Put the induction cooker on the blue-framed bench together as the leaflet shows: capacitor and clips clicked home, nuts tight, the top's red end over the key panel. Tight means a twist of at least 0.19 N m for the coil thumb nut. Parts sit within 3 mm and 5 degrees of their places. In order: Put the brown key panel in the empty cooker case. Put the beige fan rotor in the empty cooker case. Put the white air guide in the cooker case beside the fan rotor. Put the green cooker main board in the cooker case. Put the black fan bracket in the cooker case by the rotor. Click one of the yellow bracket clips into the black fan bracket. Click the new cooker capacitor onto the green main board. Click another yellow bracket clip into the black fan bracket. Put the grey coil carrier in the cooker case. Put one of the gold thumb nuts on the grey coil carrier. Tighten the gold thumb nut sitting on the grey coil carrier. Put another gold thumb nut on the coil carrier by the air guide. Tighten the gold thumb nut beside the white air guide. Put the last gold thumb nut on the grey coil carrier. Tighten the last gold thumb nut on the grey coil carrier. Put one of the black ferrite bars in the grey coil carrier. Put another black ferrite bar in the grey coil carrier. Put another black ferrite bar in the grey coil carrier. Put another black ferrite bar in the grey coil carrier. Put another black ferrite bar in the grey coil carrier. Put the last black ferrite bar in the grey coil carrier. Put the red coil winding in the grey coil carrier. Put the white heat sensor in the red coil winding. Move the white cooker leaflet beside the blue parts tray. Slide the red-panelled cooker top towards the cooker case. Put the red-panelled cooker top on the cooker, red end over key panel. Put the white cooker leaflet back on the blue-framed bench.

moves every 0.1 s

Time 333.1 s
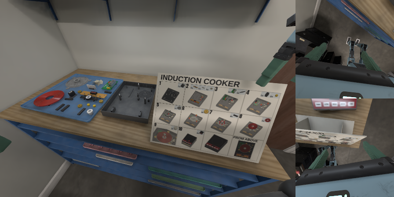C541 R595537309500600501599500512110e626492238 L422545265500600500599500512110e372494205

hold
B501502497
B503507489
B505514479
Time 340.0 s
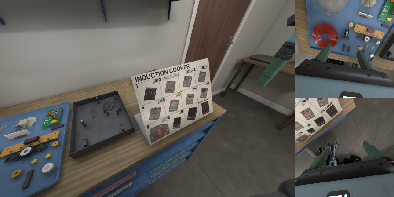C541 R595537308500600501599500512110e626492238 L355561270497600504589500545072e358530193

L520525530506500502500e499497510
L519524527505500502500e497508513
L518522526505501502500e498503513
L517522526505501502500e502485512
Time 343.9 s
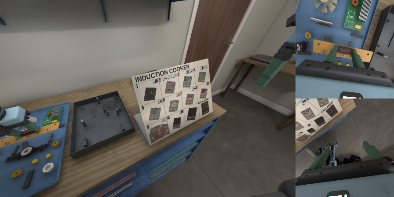C541 R595538309500600501599500512110e627492239 L387588301489597523590499544043e364511220

L553499506
L554500506500499500500
L554500505
L554500505e525484533
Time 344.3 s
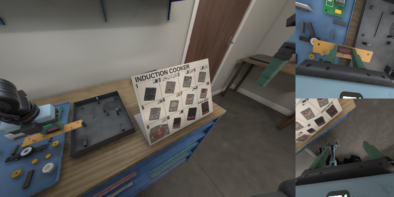C541 R595538309500600501599500512110e626492238 L410588303488597523589500545043e374501234

L553500505501500499500e520496533
L553500506e515507534
L553500505500499499500e515513536
L553500505500499500500e518516538
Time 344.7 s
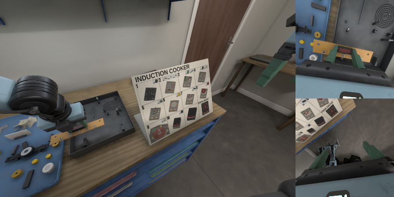C541 R595538309500600501599500512110e627492238 L433588304488597523589500546043e382502249

L552500505e520518538
L549501505e522519536
L536507504501499499500e516520528
L522512502e507525520
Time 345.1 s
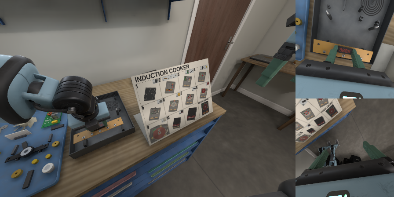C541 R595538309500600501599500512110e626492238 L451590306488597523588500547043e391510264

L509509501e501520511
hold
L500499500
hold
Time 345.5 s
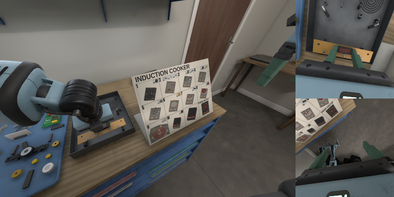C541 R595537309500600501599500512110e626492238 L453591306488596523588499547043e391515267

L500500500
L499502501499501500500
L498504502498501500500e497509502
L498505501498501500500e495512502
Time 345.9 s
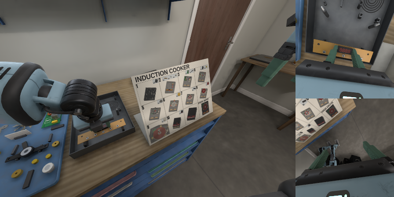C541 R595537309500600501599500512110e626492238 L452592307488597522589500546043e391516267

L499506500e497510502
L500506500e497506501
L500506500e499507502
L500505500
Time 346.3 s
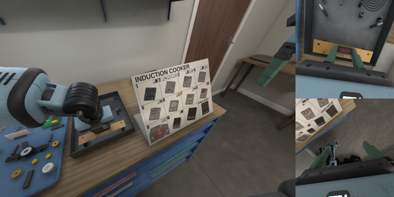C541 R595537309500600501599500512110e626492238 L452595306489597521589500546043e390520268

L500506500
L500506500
L500506500
L500505500
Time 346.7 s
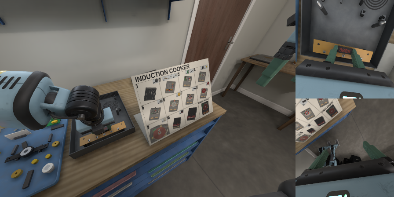C541 R595537308500600501599500512110e626492238 L452597307489597522589500546043e390521268

L500505500
L500506500
L500505500
L500499500
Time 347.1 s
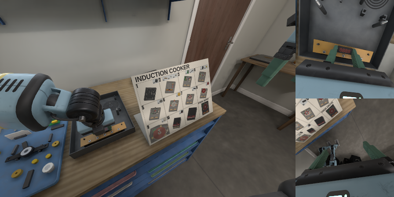C541 R595537309500600501599500512110e626492238 L452598307489597522589500546043e390522269

hold
L500500500
hold
hold
hold
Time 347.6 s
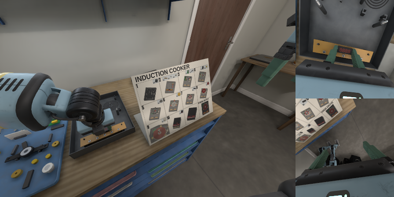C541 R595537308500600501599500512110e626492238 L452598307489597522589500546043e390521269

L500500500500500500510
L500500500500500500508
hold
hold
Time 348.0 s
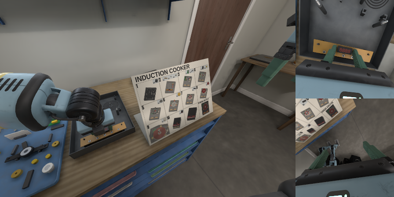C541 R595537308500600501599500512110e626492238 L452598306489597522589500546051e390521269

L500496500
L500483500
L500472500
L500470500
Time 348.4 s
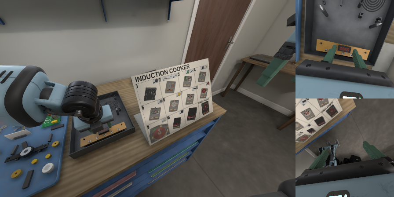C541 R595537308500600501599500512110e626492238 L452592306489597522589500546051e390518267

L500477500e497491494
L500487500
hold
hold
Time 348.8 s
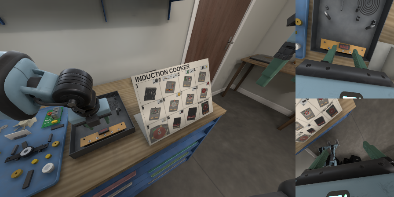C541 R595537308500600501599500512110e626492238 L452585306489597522589500546051e389515265

hold
hold
L498500501
L495499501500499501500
L492497502
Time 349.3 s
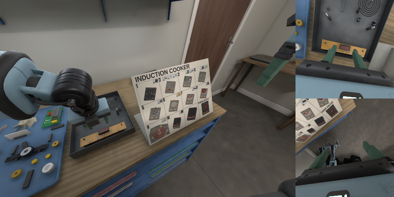C541 R595537308500600501599500512110e626492238 L451585307488597522589501546051e389515265

L489496502501498502500
L486495502502498503500e497492493
L483494502502497504500e497488491
L480493503501497504500e496489490
